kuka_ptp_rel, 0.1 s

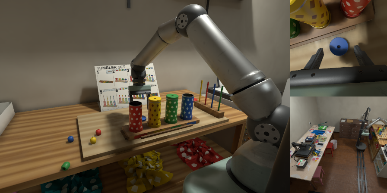R joints -15 41 -3 85 9 69 20, 560 141 88, -26 5 -96, 21 98 0, 75. Torso joints 468. Base. Camera -148 447 419, 86 -40 -33, -42 -91 1

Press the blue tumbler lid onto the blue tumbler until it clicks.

PTP_REL {A1 -0.02, A2 -0.05, A3 0.00, A4 0.06, A5 -0.01, A6 -0.03, A7 0.02}
